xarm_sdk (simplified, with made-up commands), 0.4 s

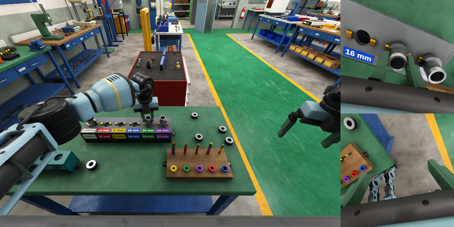R 355 -424 257, 1 0 -100, -33 -94 0, 110. L 577 113 122, 1 0 -100, 14 -99 0, 31. Base. Head 0 42. Camera 91 0 600, 74 0 -67, 0 -100 0
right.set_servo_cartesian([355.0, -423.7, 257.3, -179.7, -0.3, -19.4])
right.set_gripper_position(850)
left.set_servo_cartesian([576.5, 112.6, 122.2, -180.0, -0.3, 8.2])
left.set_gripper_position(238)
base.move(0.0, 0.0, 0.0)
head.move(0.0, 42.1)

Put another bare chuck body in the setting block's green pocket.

right.set_servo_cartesian([355.1, -423.7, 257.4, -179.7, -0.3, -19.4])
left.set_servo_cartesian([575.6, 112.6, 120.2, -180.0, -0.1, 8.3])
left.set_gripper_position(370)
base.move(-0.2, 0.0, 0.0)
